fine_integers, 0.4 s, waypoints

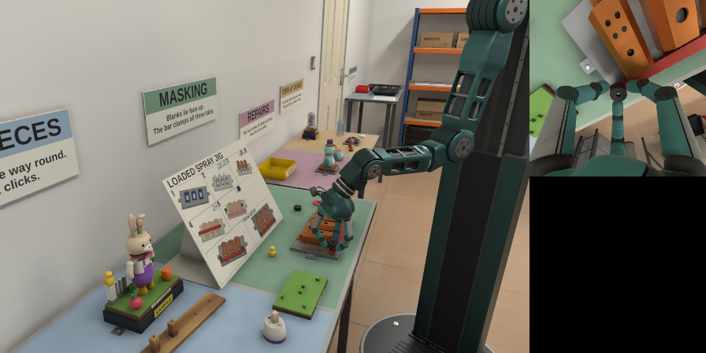R 428 -188 48, -3 -4 -100, -78 62 0, 31, tips 0 -24 152, 21 12 153, -20 12 152. Base. Camera 1217 356 601, -65 -67 -36, -72 69 0
42828,-18819,4820,13520,-27902,329,3064,0,-2369,15243,2072,1197,15264,-2013,1162,15239,0,0,0

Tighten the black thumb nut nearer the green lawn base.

42762,-18795,4837,13499,-27911,318,829,0,-1464,15002,975,525,14846,-928,555,14905,-2,0,1
